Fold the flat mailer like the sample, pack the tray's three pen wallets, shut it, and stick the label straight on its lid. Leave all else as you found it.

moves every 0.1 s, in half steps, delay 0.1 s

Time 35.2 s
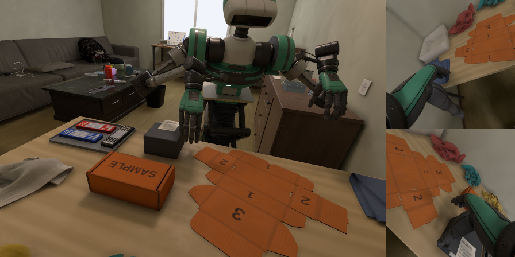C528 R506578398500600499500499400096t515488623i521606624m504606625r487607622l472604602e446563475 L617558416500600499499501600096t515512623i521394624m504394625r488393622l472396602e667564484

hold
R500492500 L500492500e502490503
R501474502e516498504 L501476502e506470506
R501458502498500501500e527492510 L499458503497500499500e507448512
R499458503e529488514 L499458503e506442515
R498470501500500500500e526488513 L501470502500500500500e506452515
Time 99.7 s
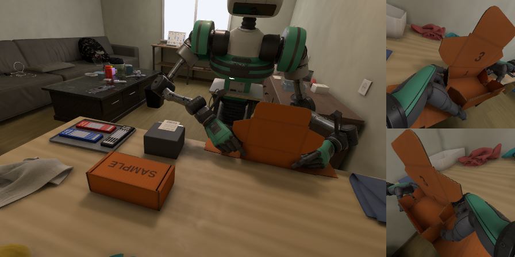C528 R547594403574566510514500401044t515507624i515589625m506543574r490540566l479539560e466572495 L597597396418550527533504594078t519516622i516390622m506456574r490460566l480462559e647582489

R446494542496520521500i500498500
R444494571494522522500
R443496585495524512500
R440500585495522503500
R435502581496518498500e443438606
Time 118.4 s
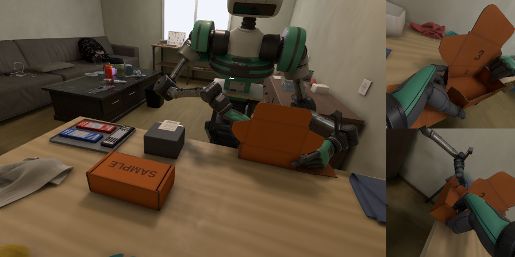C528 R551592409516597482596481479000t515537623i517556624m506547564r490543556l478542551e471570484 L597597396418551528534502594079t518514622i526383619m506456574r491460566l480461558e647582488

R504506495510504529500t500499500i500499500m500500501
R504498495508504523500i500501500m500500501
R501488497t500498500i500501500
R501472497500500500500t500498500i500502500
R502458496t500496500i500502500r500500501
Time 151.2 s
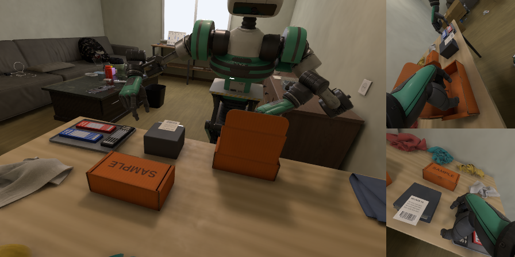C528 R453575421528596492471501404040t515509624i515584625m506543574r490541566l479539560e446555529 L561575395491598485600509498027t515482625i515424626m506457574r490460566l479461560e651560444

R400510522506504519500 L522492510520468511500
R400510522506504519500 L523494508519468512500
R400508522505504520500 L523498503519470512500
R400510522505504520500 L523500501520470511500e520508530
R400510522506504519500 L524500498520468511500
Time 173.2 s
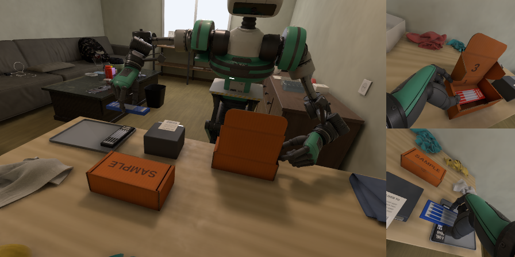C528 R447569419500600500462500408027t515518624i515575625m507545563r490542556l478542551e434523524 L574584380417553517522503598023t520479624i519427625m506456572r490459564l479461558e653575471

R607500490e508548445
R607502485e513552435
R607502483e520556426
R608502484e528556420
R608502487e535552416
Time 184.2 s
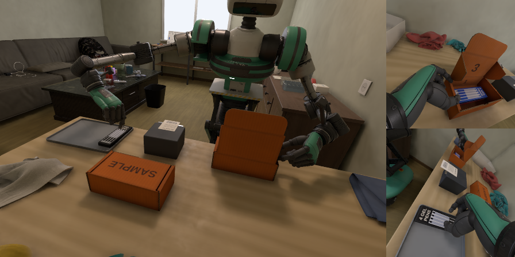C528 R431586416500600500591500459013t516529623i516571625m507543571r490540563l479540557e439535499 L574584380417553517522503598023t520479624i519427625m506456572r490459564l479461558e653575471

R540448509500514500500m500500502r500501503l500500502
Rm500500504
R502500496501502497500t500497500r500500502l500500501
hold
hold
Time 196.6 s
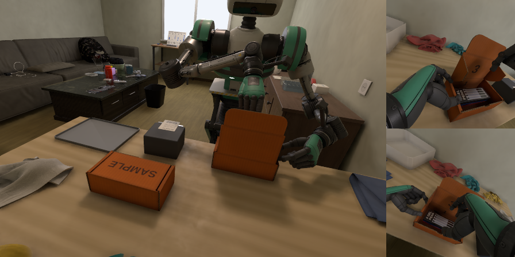C528 R554559393515598487475491404033t515514624i515580625m507544574r490541564l478540557e480546457 L574585379415550514521508597024t523481624i519428625m506456572r490459564l479461558e652576473

R497410467488498500500r500500502e503454480
R490424446489500501500l500500501
R484458419494500501500
R481488410
R484504435
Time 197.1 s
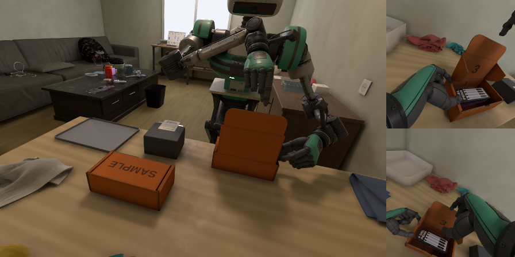C528 R552541384516596479477483404032t515514624i515580625m507543574r490541566l478540559e481536453 L574585379415550514521508597024t523481624i519428625m506456572r490459564l479461558e652576473

R493504472
hold
hold
hold
hold
hold
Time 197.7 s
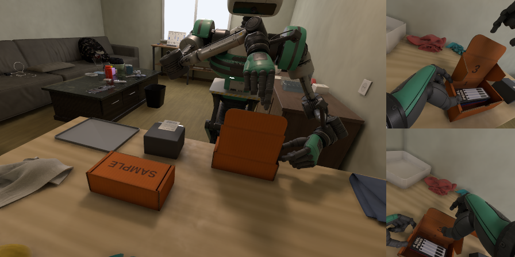C528 R550541377516596478477482404032t515514624i515580625m507543574r490541566l478539559e482535452 L574585379415550514521508597024t523481624i519428625m506456572r490459564l479461558e652576473

R500506491
hold
hold
hold
R500512488
R500522484
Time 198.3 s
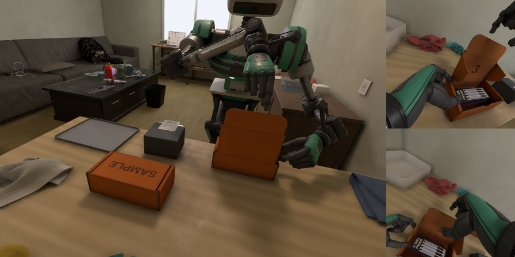C528 R550541376516596478477482404032t515514624i515580625m507543574r490541566l478539559e483536452 L574585379415550514521508597024t523481624i519428625m506456572r490459564l479461558e652576473

R500538488
R501544497
R504538516
R508522534e485512511
R514514557e484512512
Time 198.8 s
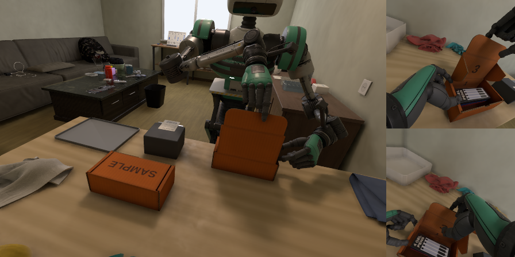C528 R551549377516596478477482404032t515514624i515580625m507543574r490541566l478539559e482540454 L574585379415550514521508597024t523481624i519428625m506456572r490459564l479461558e652576473

R517512571e485516511
R520524580e489524513
R521534582e491528517
R520546580i500497500e492530518
R519558574
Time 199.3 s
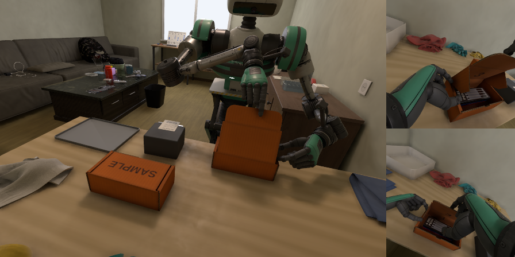C528 R556554397516596478476482405034t515514624i515582625m507543574r490541566l478539559e479544457 L574585379415550514521508597024t523481624i519428625m506456572r490459564l479461558e652576473

R517570566 Lt492496500i496500501
R514576557i501496500
R513588548i501491500
R510592538i501487500e493534527
R507586524i500491499e492528526
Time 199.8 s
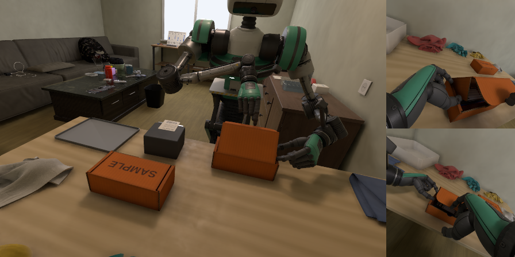C528 R560572413516596478477482405033t515514624i515580625m507543574r490541566l478539559e477554463 L574584379415550514521508597024t523481625i519428625m506456572r490459564l479461558e652576473

R503574510i499500500e492522523 Lt493500499i497497500
R501562502i499503500e495518519
R500552496i500504500e495514515
R502546499e497514511
R502544503e498514513
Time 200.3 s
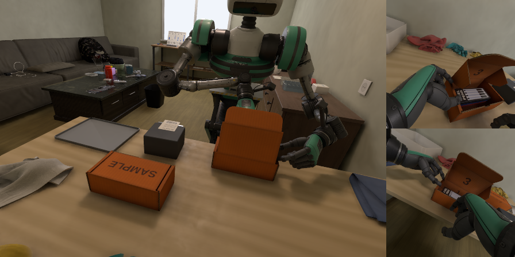C528 R560588416516596478477482404032t515514624i515579625m507543574r490541566l478539559e476559468 L574585379415550514521508598024t523481624i519428625m506456572r490459564l479461558e652576473

R501540502e497510511
R499532494
R496514481
R494498469
R492482466
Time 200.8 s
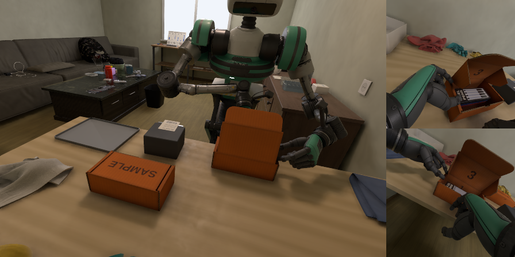C528 R560595415516596478477482404032t515514624i515579625m507543574r490541566l478539559e475561470 L574585379415550514520508598024t523481624i519428625m506456572r490459564l479461558e652576473

R493474467
R497470474
R497470479
R497466483497500499500
R497466483492500502500e498484488
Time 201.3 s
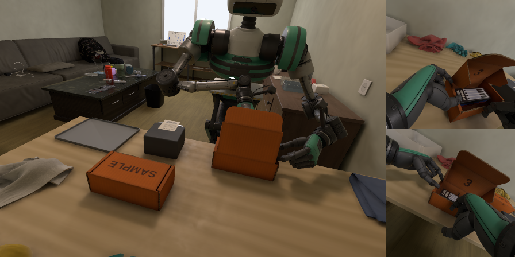C528 R559589409516596478477482404032t515514624i515579625m507543574r490541566l478539559e475559468 L574585379415550514520508598024t523481624i519428625m506456572r490459564l479461558e652576473

R496478477488500502500e497486490
R495492471484500504500e497490495
R492502470486500503500
R495506475488500502500
R497506483
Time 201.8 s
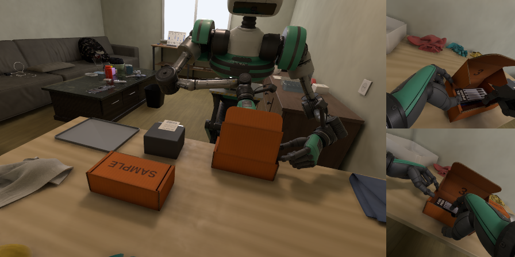C528 R557583403513594467477471407032t515514624i515579625m507543574r490541566l478539559e475556466 L574585379415550514520508598024t523481624i519428625m506456572r490459564l479461558e652576473

hold
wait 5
R498502497
hold
hold
hold
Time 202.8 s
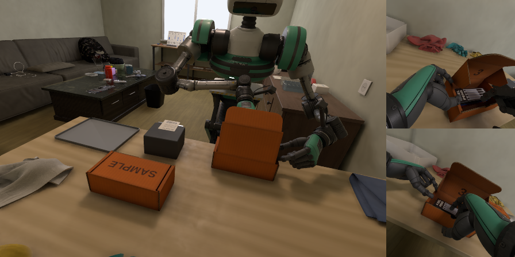C528 R557583402513593465477469408032t515514624i515579625m507543574r490541566l478539559e474556467 L574585379415550514520508598024t523481624i519428625m506456572r490459564l479461558e652576473

R475482517499496487500t501505500i500495500
R448464534499492473500
R420460534496490465500t500502500i500499500e386476583
R411468518496490465500t500508499i500493499m500500498r500500499l501500499e386462595
R403476504497490467500t500501500i500499500m499500500r500499500l501500500e393450607
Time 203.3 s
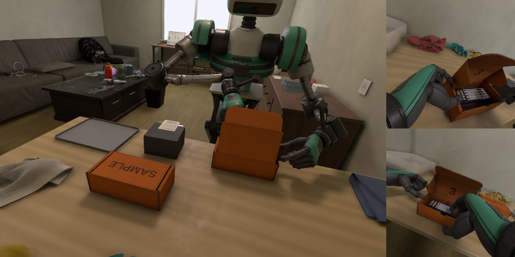C528 R546577408531588464477470407027t515518624i515576625m507543574r490541566l478539559e461554477 L574585379415550514520508598024t523481624i519428625m506456572r490459564l479461558e652576473

R400480497500490468500t501509499i501491499m500500498r500500499l501500499
R401486487499490466500t500498501i500502501m500500501r500500501l500500501
R406490473497492467500
R424496444497492470500
R447500420498494471500t500498500
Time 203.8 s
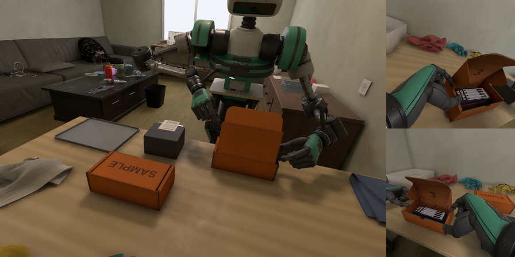C528 R525572408555576466477474406021t515521625i515572625m506543574r490540566l479539559e440541503 L574585379415550514520508598024t523481624i519428625m506456572r490459564l479461558e652576473

R471502401496494477500e511500459
R490504402496496484500e519506441
R501504433
hold
hold
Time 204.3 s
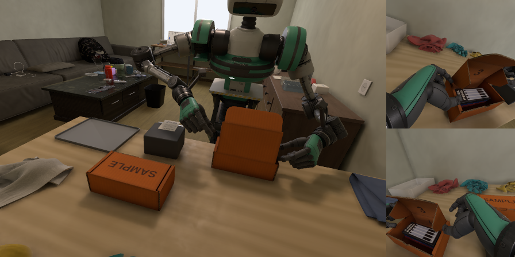C528 R518571388569565466477475406024t515520625i515574625m506543574r490540566l479539560e442540496 L574585379415550514521508598024t523482624i519429625m506456572r490459564l479461558e652576473

R502504496 L498528501
hold
R513504490t500506500i500495500
R532504487
R544504484t500506500i500495500
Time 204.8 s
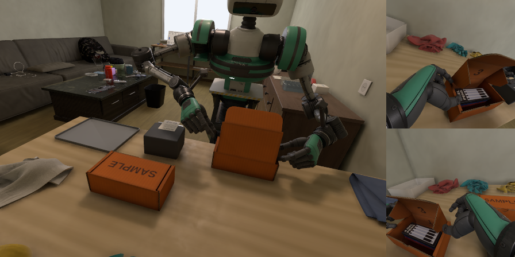C528 R519571387568565466477475406023t515520625i515573626m506543574r490540566l479539560e442540495 L574585379415550514520508598024t523481624i519428625m506456572r490459564l479461558e652576473

R545504481t500505500i500495500
R537502484t500505500i500495500
R530502483t500505500i500494500
R522502485t500499500i500494500
R513502486t501498500i500494500
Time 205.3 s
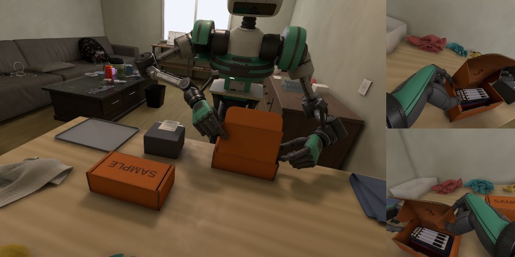C528 R529571384568565466477475406010t514529625i515564626m506543574r490540566l479539560e447545489 L574585379415550514520508598024t523481624i519428625m506456572r490459564l479461558e652576473

R506500487i501494500
R503500489t501506499i500497499r500500499
R501502490t502512498i501495498m500500497r500500497l500500498
R500502491
Rt501510497i501495498m500500497r500500497l501500497
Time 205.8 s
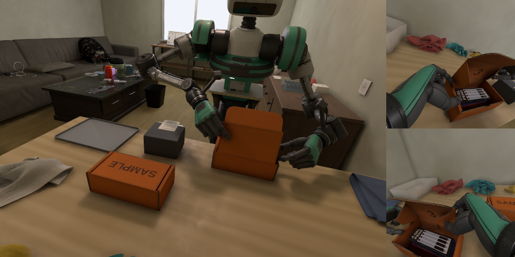C528 R530571382568565466477475406007t515530624i516559625m506543574r490540565l479539559e448546486 L574585379415550514520508598024t523481624i519428625m506456572r490459564l479461558e652576473

R499502494t500503499i500498499m500500497r500500497
R499502494t500503499i501496499m500500497l501500498
Rt500502500m500500497r500500497l500500498
Rm500500497l500500498
R500502496i500497499m500500497r499501498l500500498
Rt500504499r499501498l500501498
Rm500501498
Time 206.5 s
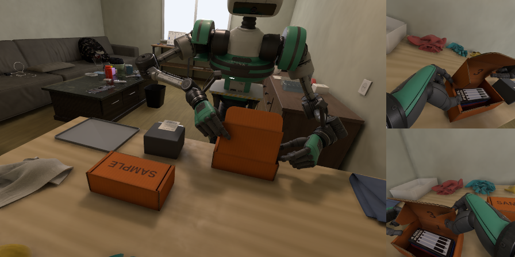C528 R530571382568565466477475406001t515535624i517557624m507544567r490540560l479540554e448546486 L574585379415550514521508598024t523481624i519428625m506456572r490459564l479461558e652576473

Rr500501499
hold
hold
Rt500505499i501495499r500501499l500501499
Ri501494498m500500499r500501498
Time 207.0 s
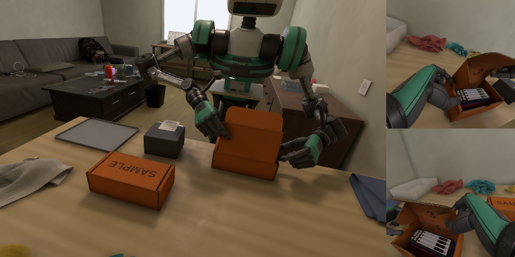C528 R530571382568565466477475406000t515535623i516557624m507545565r490542558l479541553e448546486 L574585379415550514521508598024t523481624i519428625m506456572r490459564l479461558e652576473

Rt500506498m500500498l500501498
Ri501494498
hold
hold
R499500498t500503499i500496499
R497500499t500501500i500499500
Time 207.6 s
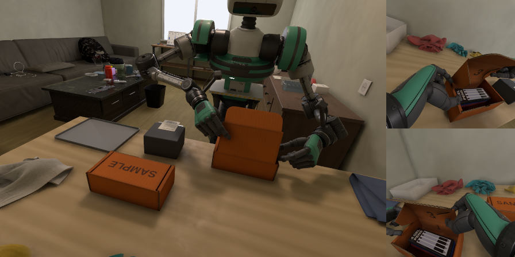C528 R530571382568565466477475406000t515537623i517555624m507545563r490542556l478542551e449546486 L574585379415550514521508598024t523481624i519428625m506456572r490459564l479461558e652576473

R492500502t500499500i500501500
R484502504t500498500i500501499
R473504509t500498500i500501499
R466506513t500498500i500501500
R457506513t500494500i499506500m500500502r500499502l500499501
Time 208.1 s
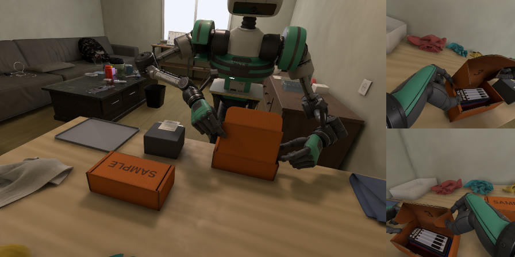C528 R527571384568565466477475406003t515533624i516559624m507545563r490542556l478542551e447545489 L574585379415550514521508598024t523481624i519428625m506456572r490459564l479461558e652576473

R455498514503502501500t500487500i499515500m500500504l500498504e475468528
R467470514507504512500t500483501i499521500m500499504r500498506l500499503
R484440516511506524500i499515501m500497505r500499504l501499505
R503422517512506530500i500507501m499499507
R515422519513506532500t500497500r500500502l500500503
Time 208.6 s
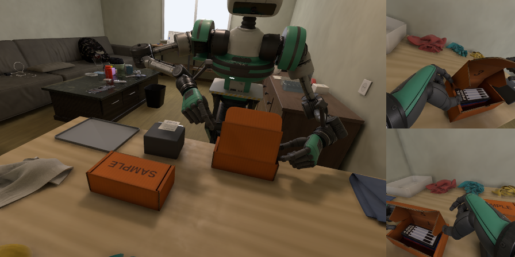C528 R518563389560573467476477406029t515517624i515579625m507543569r490540562l478540556e441536494 L574585379415550514521508598024t523481624i519428625m506456572r490459564l479461558e652576473

R536428519515506531500r500500502l500500502
R556440514515506531500m500501502l500500502
R575464503513506532500r500500502e550472405
R586488490512504530500r500500502e569474394
R593500482510504529500e585478394
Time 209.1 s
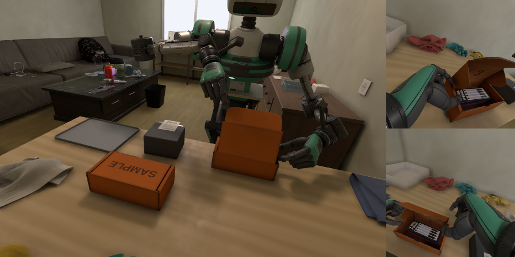C528 R530549394537589474476482405031t515515624i515579626m506544574r490540564l478540559e446527479 L574585379415550514521508598024t523481624i519428625m506456572r490459564l479461558e652576473

R597504480509506527500l501499501e596478402
R597508480507504524500r500500501e603480414
R590514481506504519500e597484431
R558512485502502512500
hold
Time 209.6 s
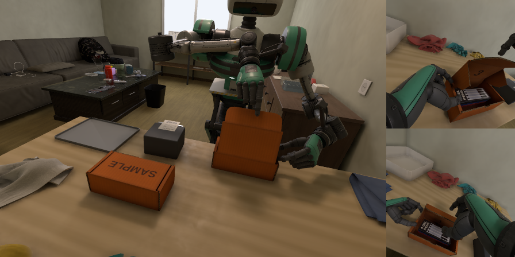C528 R553551390517596479476483404031t515515624i515579626m506544574r490540566l479539560e469522456 L574585379415550514521508598024t523481624i519428625m506456572r490459564l479461558e652576473

R499504494500500500500
hold
hold
hold
R505510509
R509520525
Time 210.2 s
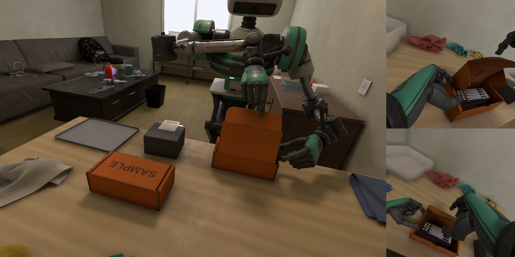C528 R554551389516596478476483404031t515515624i515579626m506544574r490540566l479539560e472521454 L574585379415550514521508598024t523481624i519428625m506456572r490459564l479461558e652576473

R512534546
R516542560
R516554565e502522503
R516562560e502524503
R513570550e505530504
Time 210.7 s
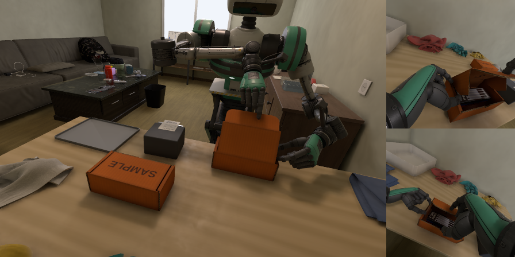C528 R557559402516596478476482405032t515515624i515580626m506544574r490540566l479539560e472526455 L574585379415550514521508598024t523481624i519428625m506456572r490459564l479461558e652576473

R510578542i500498499e507536505 Lt492496500i496500500
R510584534e506540506
R507588524i500496499e507540508
R504582511i500499500e507536508 Lt492501500i496497500
R500570504i500501500e506528506
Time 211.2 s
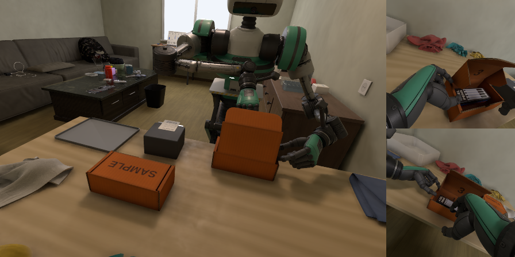C528 R560578413516596478476482405031t515515624i515578625m506544574r490540566l479539560e473534456 L574585379415550514521508597024t523481624i519428625m506456572r490459564l479461558e652576473

R500544500i500501501
hold
hold
hold
hold
R506466494497500502500t500497500i500503500 L498514501
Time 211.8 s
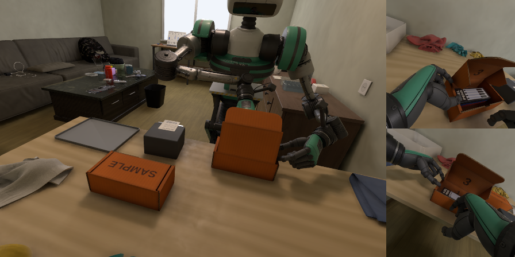C528 R560587414516596478476483404031t515515624i515579626m506544574r490540566l479539560e473538457 L574585379415550514521508597024t523481624i519428624m506456572r490459564l479461558e652576473

R511428491492500502500t500492500i500508500 L500502500
R512406489t500486500i500513500e512460484 L503490498
R506408487497500502500t500486500i500513500e508456486 L507484496502502496500
R502406483e505456488 L509482495502510499500
R497410479e500460491 L507488496502518499500t499501500i500499501m500500502r500500502l500500501
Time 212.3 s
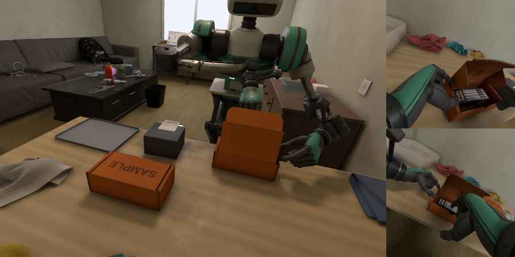C528 R562573412515596475476479405046t515505624i515589626m506544574r490540566l479539560e475532454 L574583379416552515521506598025t517481624i515426625m506456572r490459564l479461558e653575472

R491412468e497460495 L501502497500514500500
R489418456e498460497 L496516500r500501501l500500501
R486428443503502498500e498466497 L495524503
R485440433508500498500e501472497 L498524504
R480458420514500497500e502482496 L497530502
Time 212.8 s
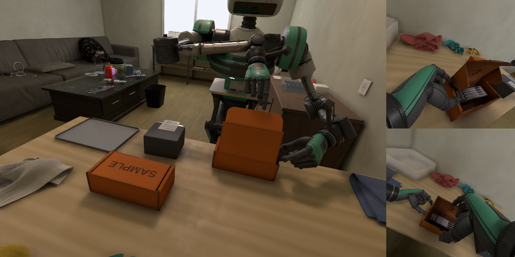C528 R560549403515596475476479405056t515498624i515594626m506544574r490540566l479539560e475522453 L575583378417551523530506595026t518482624i515424626m506456574r490460566l479461559e652574468

R478474409516500496500e509488495 L495534503t495501500
R476494405516500496500e512496493 L495536503t493501500i498500499
R477504403514500497500e520498491 Lt490502500i498500499
R477530412516500496500e523508492 Lt489502501
R482546428516502496500 Lt488503501i497500500
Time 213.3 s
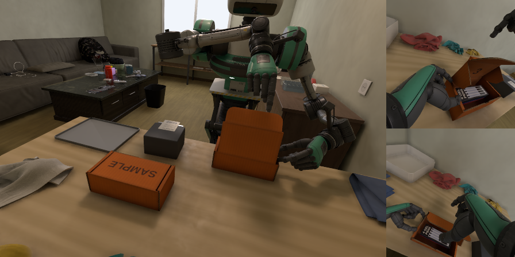C528 R555543382518598488476492403056t515498624i515594626m506544574r490540566l479539560e478518451 L575584378417550523530507595026t522481624i518424625m506456574r490460566l479461559e651575469

R489540456510502497500 Lt486503501
R496520481503500498500 Lt485503500i496500500
Lt484503500i495500500
R498504497 Lt482503500
Lt481503500i495500500
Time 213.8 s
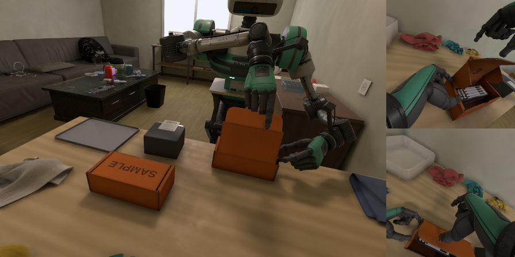C528 R552549373520598495476501403056t515498624i515595626m506544574r490540566l479539560e481521450 L575584378417550523530507595026t522481624i518424625m506456574r490460566l479461559e651575468

Lt480503499i494500500
R500504496 Lt479504498i494500499
R502512503498502501500 Lt478504498
R506520515496502500500 Lt478503497i496500499
R511530535486502503500 Lt477503498
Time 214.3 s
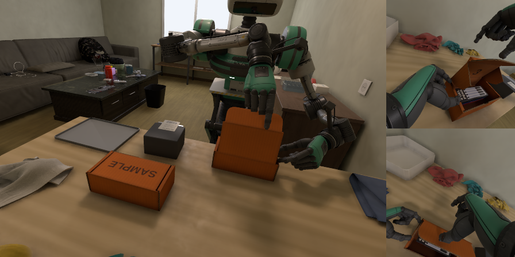C528 R552550374520598495475500403056t515498624i515595626m506544574r490540566l479539560e481521450 L575584378416550522530507595026t520482625i514425625m506456574r490460566l479461559e651575468

R516536553478500506500 Lt477503497
R518548564473500509500e473524513 Lt476503497
R516556560468500509500e479524512 Lt475503497
R513560550468500509500 Lt474503497i498499500
R510556538468500509500t500499500
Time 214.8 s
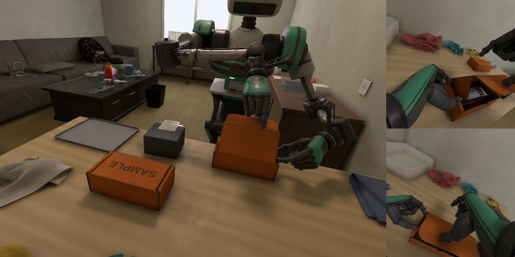C528 R556559386515596475475479406055t515499624i515595626m506544574r490540566l479539560e475527453 L575584378416550522529507595027t520482624i514425625m506456574r490460566l479461559e651575468

R508552526470500508500 Lt473503497i498499501
R505546513470500508500t500499500
R503530501472500507500 Li499499501
R501518493476500507500
R498506488479500507500e505500497
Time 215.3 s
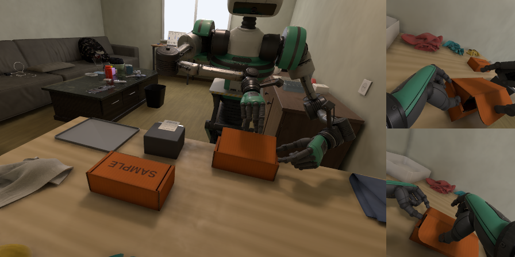C528 R558570393508586450477453415058t515497624i515595626m506544574r490540566l479539560e475534454 L575584378416550522529506596026t519482624i514425626m506456574r490460566l479461559e651575469

R496502484482500505500t501503501e505496497
R496500484488500502500t501504501 Li500499500
Rt500506501 Lt473504497
R497504490498502501500t500508501
Rt500508501 Lt472505497
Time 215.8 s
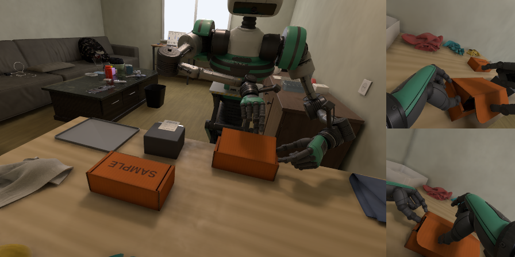C528 R558569392506580440479442421060t515494624i515595626m506544574r490540566l479539560e476534454 L575584378416550522528506596026t520482624i515424625m506456574r490460566l479461559e651575469

Rt500508501 Li499499500
Rt500508501
hold
Rt500508501 Lt472506496
Li500498500
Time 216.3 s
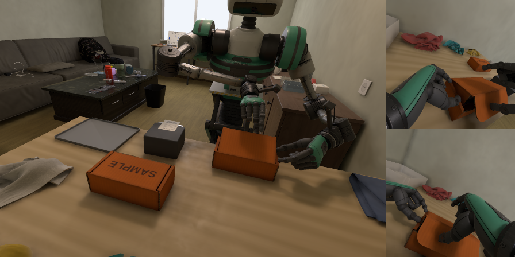C528 R558569392506580440479442421057t515497624i515595626m506544574r490540566l479539560e476534454 L575584378416550522529506596026t520482625i515424625m506456574r490460566l479461559e651575468

hold
Lt472506496
R498504488t500507500
R495502482498500501500 Lt472507496
R493500479497500502500t500507500
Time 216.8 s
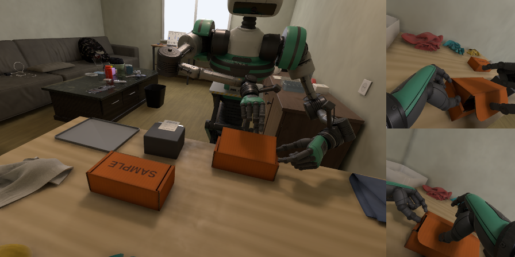C528 R558569392506580440479442421056t515498624i515595626m506544574r490540566l479539560e476534454 L575584378416550522528506596027t520482624i515424625m506456574r490460566l479461559e651575468

R491496473
R490494471
R491494468498502501500t499507501 Li499498501
R491496468t499506501
R492500470 Lt473506497
